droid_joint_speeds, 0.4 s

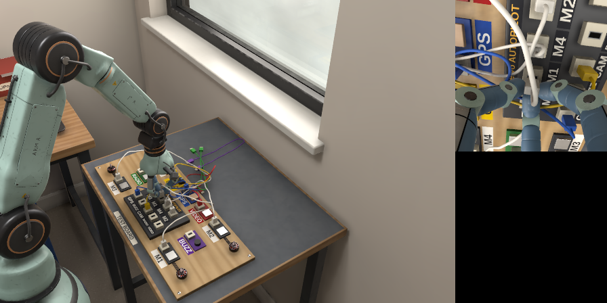R joints 5 14 123 1 34 -142, 368 -31 61, -1 0 -100, -72 70 0, 5, tips 0 -14 147, 9 10 146, -3 2 143. Torso joints 227. Base. Camera -280 -744 934, 64 46 -61, 58 -81 0

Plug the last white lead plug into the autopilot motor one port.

[0.09, 0.00, 0.03, 0.04, -0.03, -0.02, 1.00, 0.000, -0.003, 0.003, 0.004, 0.002, 0.003, -0.005, 0.002, 0.004, 0.000, 0.000, 0.000, 0.000]
